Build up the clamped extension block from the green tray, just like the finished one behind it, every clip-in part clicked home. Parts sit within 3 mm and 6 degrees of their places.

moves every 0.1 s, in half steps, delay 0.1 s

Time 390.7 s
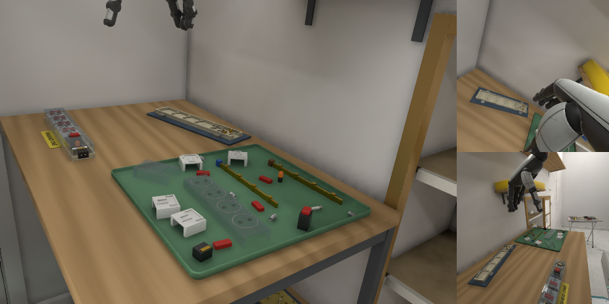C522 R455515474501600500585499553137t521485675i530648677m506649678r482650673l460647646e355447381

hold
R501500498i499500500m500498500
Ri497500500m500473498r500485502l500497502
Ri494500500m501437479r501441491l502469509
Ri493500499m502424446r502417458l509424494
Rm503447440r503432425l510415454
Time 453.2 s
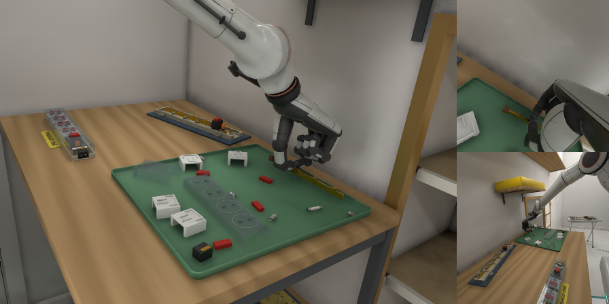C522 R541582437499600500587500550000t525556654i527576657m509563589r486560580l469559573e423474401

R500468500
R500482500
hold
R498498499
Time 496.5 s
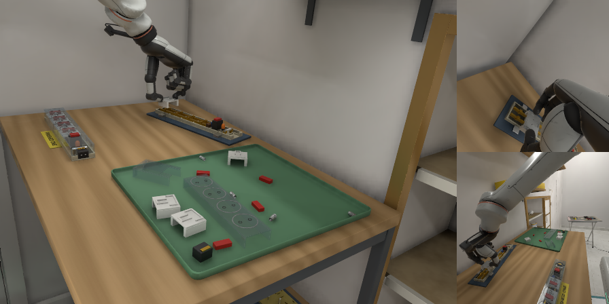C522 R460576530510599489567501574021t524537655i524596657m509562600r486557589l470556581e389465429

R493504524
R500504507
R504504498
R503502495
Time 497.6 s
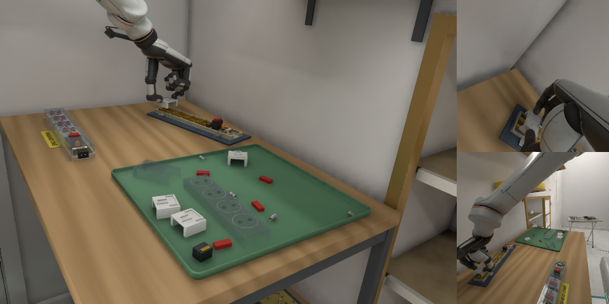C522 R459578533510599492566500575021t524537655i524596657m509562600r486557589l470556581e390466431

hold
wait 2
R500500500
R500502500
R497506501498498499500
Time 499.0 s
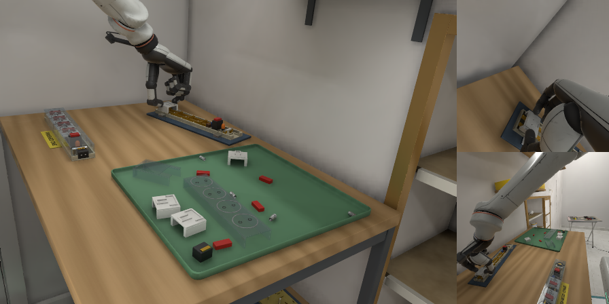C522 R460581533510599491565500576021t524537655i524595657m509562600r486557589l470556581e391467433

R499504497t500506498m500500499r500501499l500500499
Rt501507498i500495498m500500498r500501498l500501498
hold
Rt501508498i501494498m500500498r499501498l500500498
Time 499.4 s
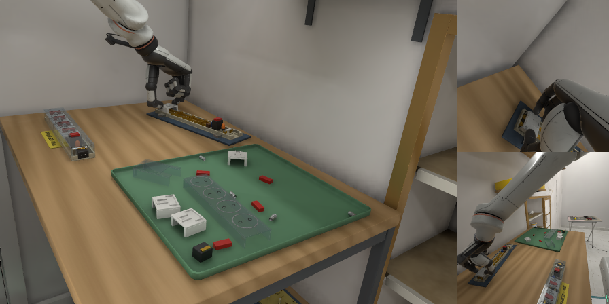C522 R460582533510599491565500576021t524537655i524595657m509562598r486558587l470557579e391467433

hold
Rt501509497i501492497m500500498r500501498l501500498
R501494498
R499490497t501510497i501491497m500501498r500501498l501501498
R498488499
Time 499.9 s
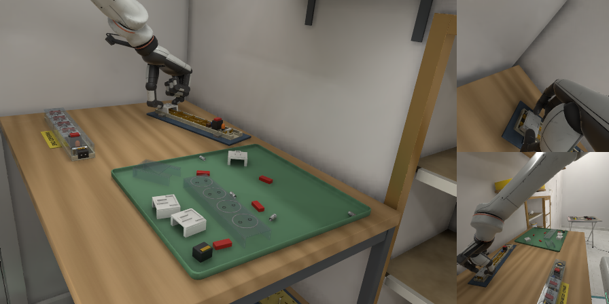C522 R460582533510599491565500576021t524537655i524595657m509562596r486559585l470557577e391467433

R498490499t501512496i502490496m500501498r499501498
R496494502
R494496503t501513496i502489496m500500497r500501498l500501498
hold
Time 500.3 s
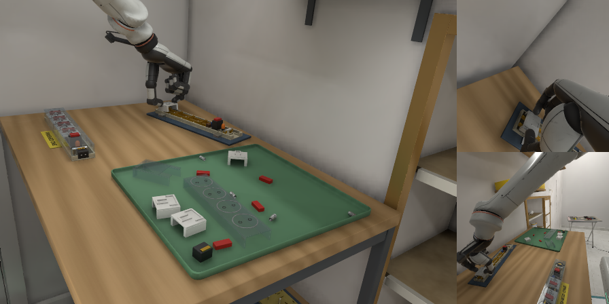C522 R459581534510599491565500576021t524537655i524595657m509563593r486560583l469558576e390467433

R499496497t502514495i502488495r500501498
R503498495i502487495m500500498l500500499
R503500495
R502502497t501515494m500501498r500501498l500500499
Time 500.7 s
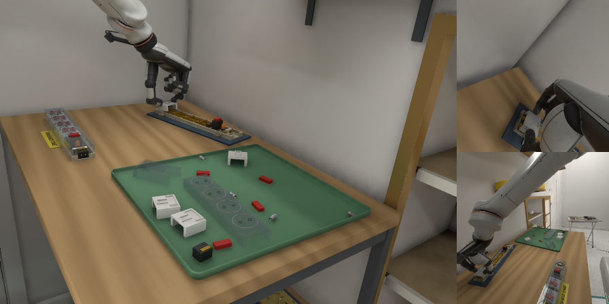C522 R459580534510599491565500576021t524537655i524595657m509563591r486561581l469559574e390467433

R501504498
R501508498
R499510497
hold
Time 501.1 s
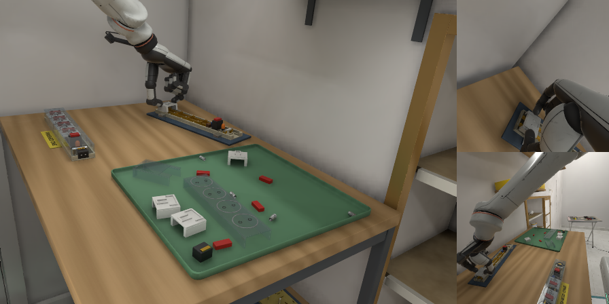C522 R459581534510599491565500576022t524536655i524595656m509564589r486561580l469559573e391467433

hold
R501500498
R501496498
R499494497
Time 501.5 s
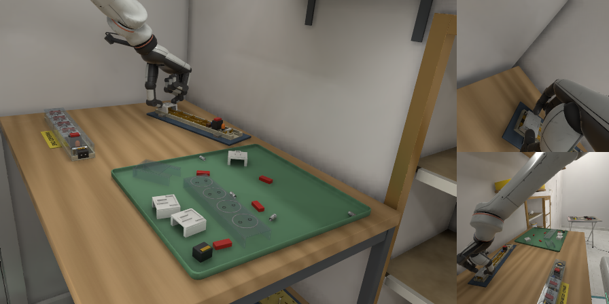C522 R459581534510599491565500576022t524536655i524595657m509564589r486561580l469559573e391467433

R498492499
R497494501
R497496501
hold
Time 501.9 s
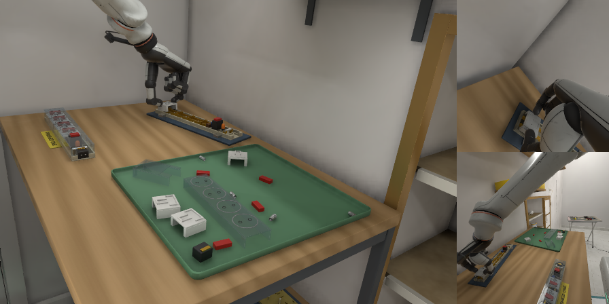C522 R459581534510599491565500576022t524537655i524595657m509564589r486561580l469559573e390467433

R500496496
R500498496
R503500495
R502504497
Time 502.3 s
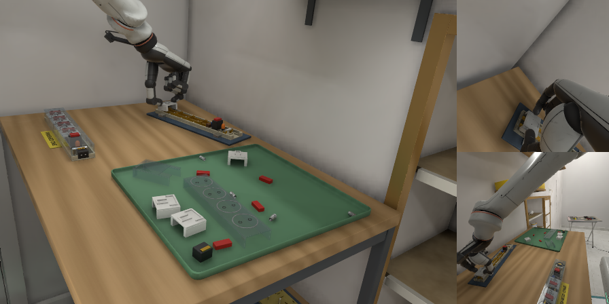C522 R459580534510599491565500576022t524537655i524595657m509564589r486561580l469559573e390467433

R499504497
R499506497
R501506498
R502506497
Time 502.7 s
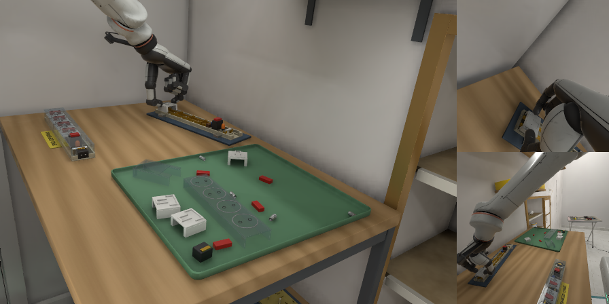C522 R459581534510599491565500576022t524537655i524595657m509564589r486561580l469559573e391467433

hold
hold
R499500497
R499496497
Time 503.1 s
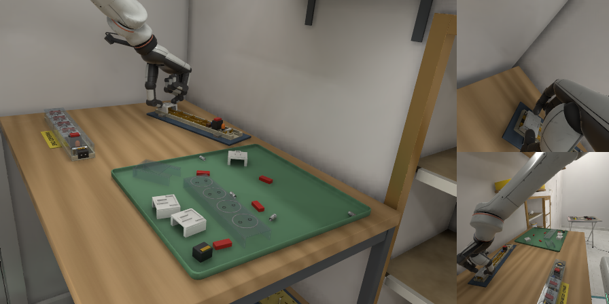C522 R459581534510599491565500576022t524536655i524595656m509564589r486561580l469559573e391467433

R499494497
R499492497
R498492499
hold
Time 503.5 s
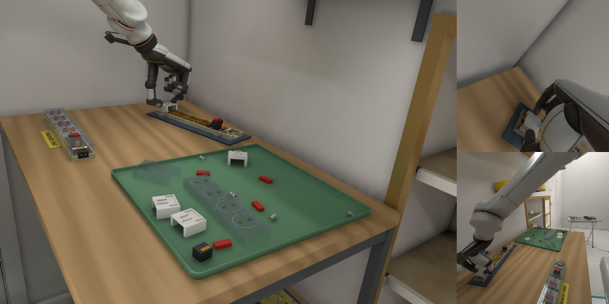C522 R459581534510599491565500576022t524537655i524595657m509564589r486561580l469559573e390467433

hold
R500498496
R502500497
R502500497
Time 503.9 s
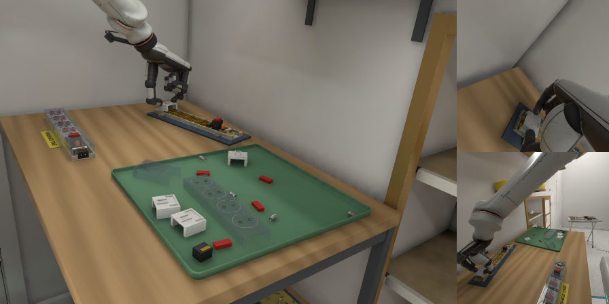C522 R459581534510599491565500576022t524537655i524595657m509564589r486561580l469559573e390467433

R502502497
R500502496
R500504496
R499506497
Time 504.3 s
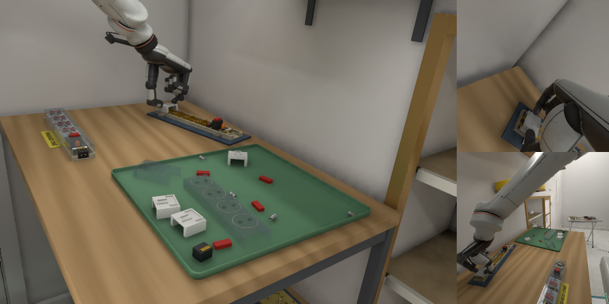C522 R460582533510599491565500576022t524537655i524595657m509564589r486561580l469559573e391467433

hold
hold
hold
R501500494508500509500
R504502493513500517500
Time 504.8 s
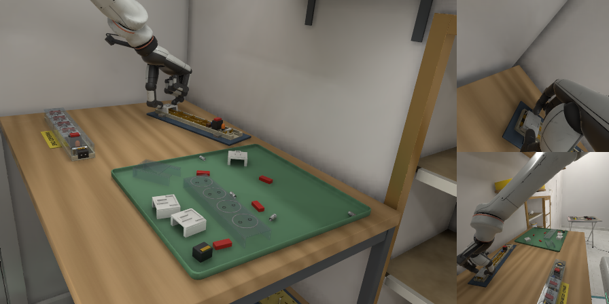C522 R459582534509599492565500576022t524537655i524595657m509564589r486561580l469559573e391467432

R506504494511500513500
R503508495
R500512496
R499516495
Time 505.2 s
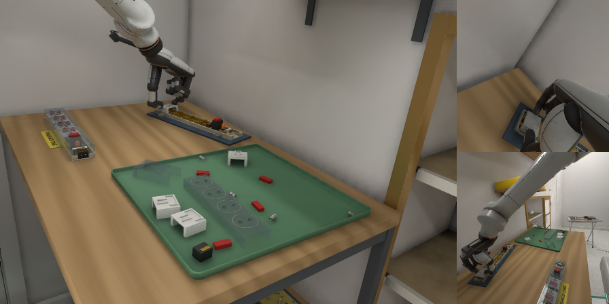C522 R460582534502600498565500576022t524537655i524595657m509564589r486561580l469559573e393467431

R499522495
R499524495
hold
hold
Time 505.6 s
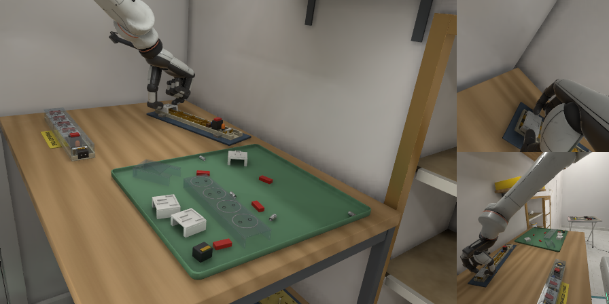C522 R460583534502600498565500576022t524536654i524595656m509564589r486561580l469559573e393467432

hold
R500510493
R500500493
R499496495
R499494495
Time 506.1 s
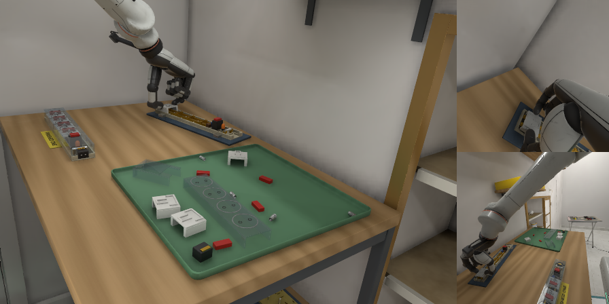C522 R460583533502600498565501576022t524537655i524595657m509564589r486561580l469559573e393467431

R500490496
R499488497498500499500t501512496i502487495l501501499
R495486501493500492500t500508497i501491496m500500499r499500499
R493482505487500486500t500507498i501493497
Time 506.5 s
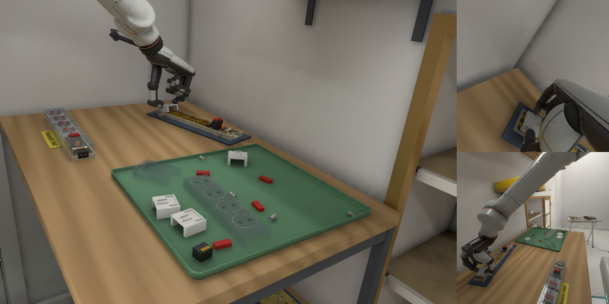C522 R459581533504600496565501576022t524537655i524595657m509564589r486561579l469560572e392467431

R496480502489500487500
R501482498t500509497i501491496
R503488495t500508498i501492497
R502490497t501507498i501493498
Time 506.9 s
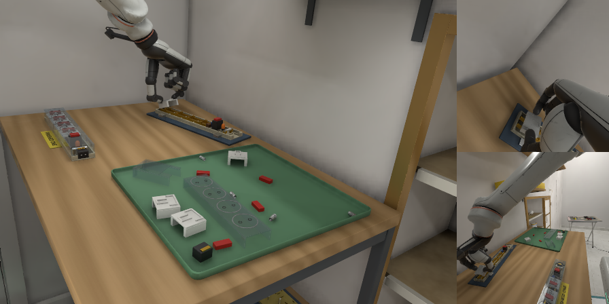C522 R460578533510599491565501576022t524537655i524595657m509564588r485561579l469560572e390466431

hold
R499496497
Rm500500501
hold
R499498497502500501500
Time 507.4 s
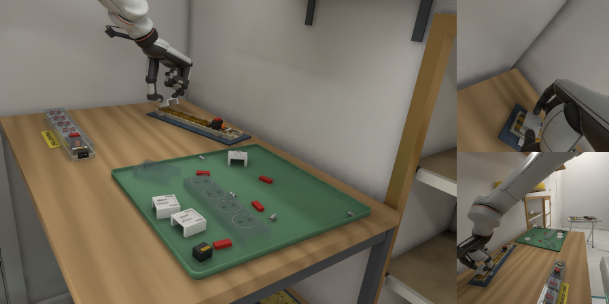C522 R460577533510599491565501576022t524537655i524595657m509564589r485561579l469560572e390466431

R500498496508500509500
R501498494517498519500
R503496495519498523500t500509497i501492497
R505496496520500521500t500510496i501491496
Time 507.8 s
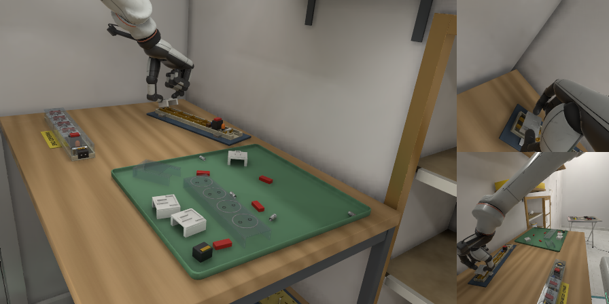C522 R459578533501600498565501576022t524537655i524595657m509564589r485561579l469560572e392466429

R505496496520500521500t501511496i502490496
R503496495520500521500t501513495i502488495
R502496497518498520500t501514495i502487494
R502500497513500514500t501515495i502486494
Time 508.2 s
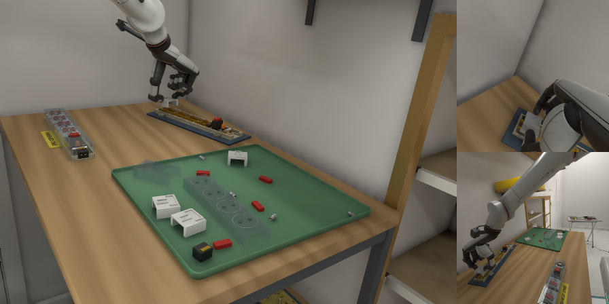C522 R459577534486598511564500577022t524537655i524595657m509564589r485561579l469560572e395466427

R500502500506500506500
R497506501t501514495i502488495
R496510500t501509497i502492497m500500499
R499510497t500507497i501494497
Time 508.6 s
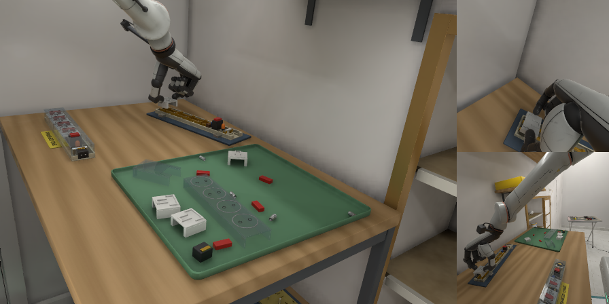C522 R459578534482597515563500577022t524537655i524595657m509564589r485561579l469560572e396466427

R500508496
R503504495
R502502497
R501502498
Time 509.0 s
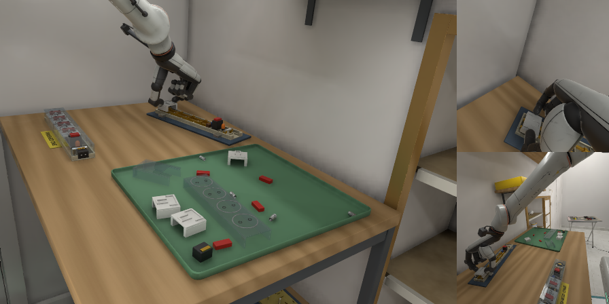C522 R459581534482597515563500577022t524537655i524595656m509564588r485561579l469560572e397467428

R499502497
R499504497
R499504497m500500501
R499504497t501509497
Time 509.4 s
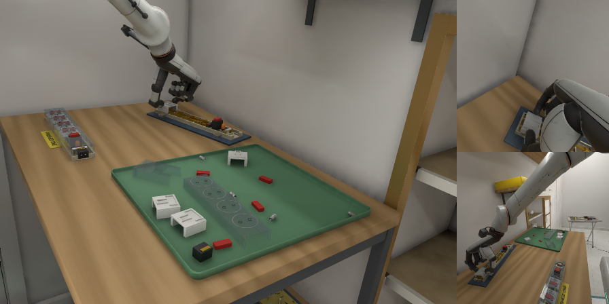C522 R459581534481597515564500577022t523536655i524595656m509564588r485561579l469560572e397467428

Rt501510497i501492498
Rt501512496i501491497
Rt501513496i501490497
Rt501515495i502488496
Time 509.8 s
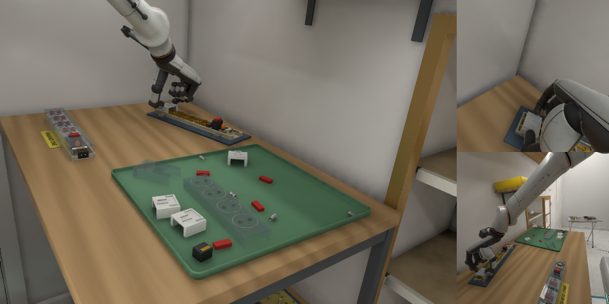C522 R459582534482597515564500577022t524536655i524595656m509564589r485561579l469560572e398467428

R499498497t501516495i502487496
R499494497
R498492499i502487495
R498490499t501514495i502488495
R497492501500502500500t501509497i501492497m500500499
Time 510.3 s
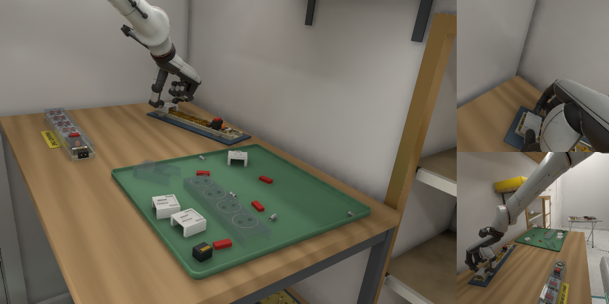C522 R459581534482597515564500577022t523537655i524595657m509564589r485561579l469560572e397467428

R495494501t501508497i501493497
Rt501507497
R500498496
R503500495i501494498
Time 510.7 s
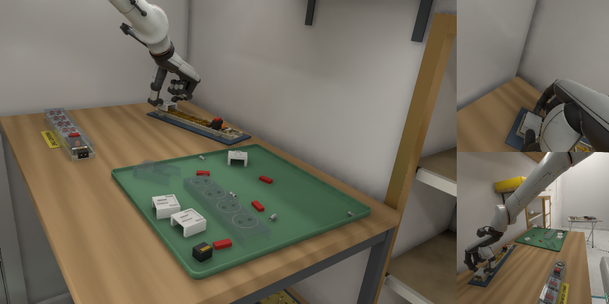C522 R458580534482597515564500577022t524537655i524595657m509564588r485561579l469560572e397467428

R503500495
R502502497
R499502497
R499504497
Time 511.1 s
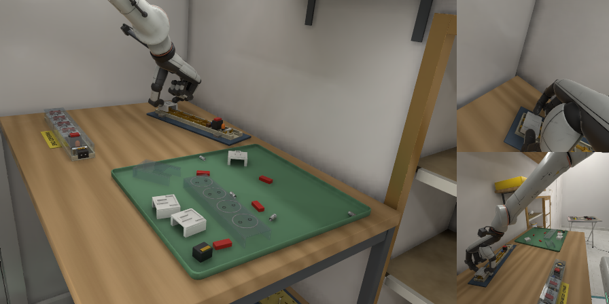C522 R459581534482597515564500577022t524537655i524595657m509564588r485561579l469560572e397467428

R499506497m500500501
Rt501508497i501493497
Rt500510497i501492497
Rt501511497i502491497
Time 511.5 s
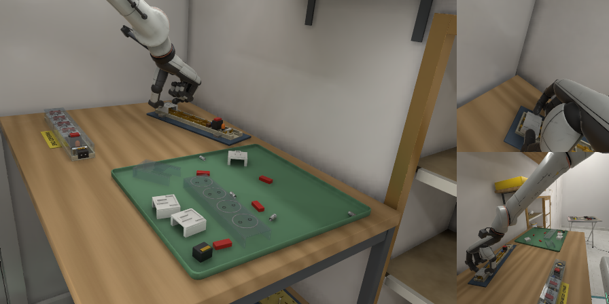C522 R459582534482597515564500577022t524536654i524595656m509564589r485561579l469560572e397467428

Rt501513496i502489496
Rt501515495i502487495
R498498499
R498494499
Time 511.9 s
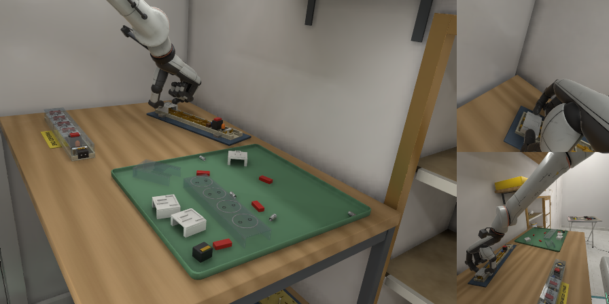C522 R459582534482597515564500577022t524537655i524595656m509564589r485561579l469560572e397467428

R498492499
R498490499t501512496i502490496m500500499
R496492500t501508497i501494498
R495494501
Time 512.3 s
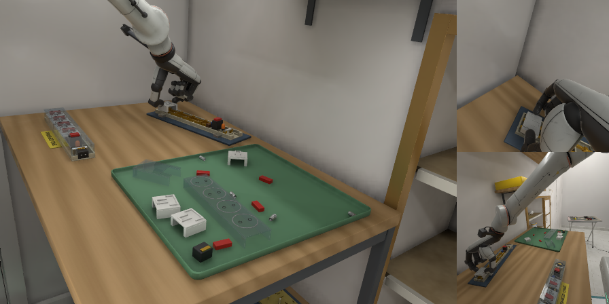C522 R459580534482597515564500577022t524537655i524595657m509564589r485561579l469560572e397467428

hold
R502498497
hold
R503500495
